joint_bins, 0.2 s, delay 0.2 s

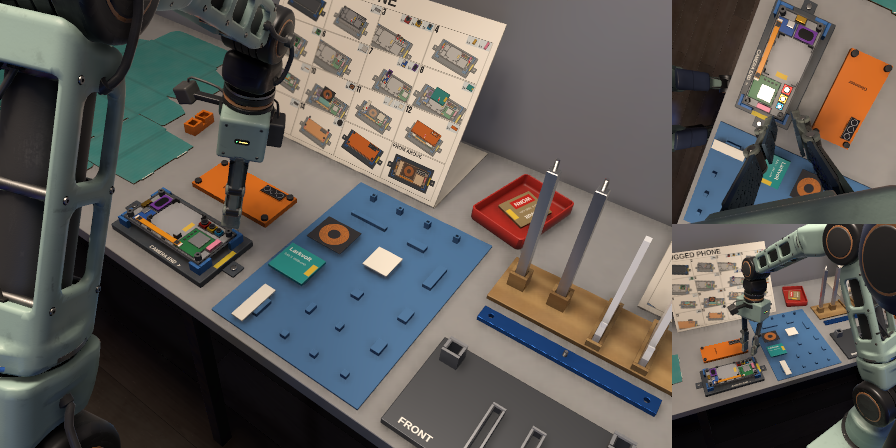R joints 4 24 9 103 9 57 67, 486 80 78, -7 19 -98, 92 38 0, 25. Torso joints 346. Base. Camera -87 -291 671, 68 25 -68, 36 -93 1

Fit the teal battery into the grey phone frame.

122 124 111 136 118 121 172 46 128 128 128 128
